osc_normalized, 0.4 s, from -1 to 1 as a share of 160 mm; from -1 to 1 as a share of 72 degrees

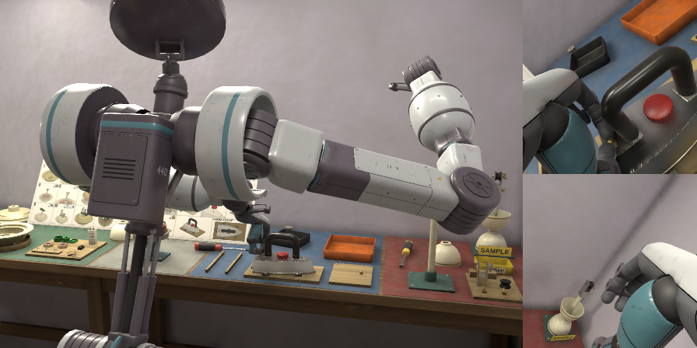R 763 -560 485, 33 -17 -93, 83 -41 37, 46, tips 22 25 153, 34 91 155, 9 91 154. L 624 -5 63, -1 -1 -100, -100 3 1, 0, tips 23 -44 134, 28 -69 136, 9 -55 84. Base. Camera -988 -625 677, 92 35 -20, 35 -93 0

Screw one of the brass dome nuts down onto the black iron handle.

[0.000, 0.000, 0.000, 0.000, 0.000, 0.000, 0.22, 0.000, 0.000, 0.000, 0.000, 0.000, 0.000, 0.000, 0.000, 0.000, -0.027, -0.007, 0.000, 0.002, -0.004, 0.555, 1.00, 0.039, -0.192, -0.120, 0.034, 0.172, -0.120, 0.000, 0.001, 0.010, 0.000, 0.000, 0.000]
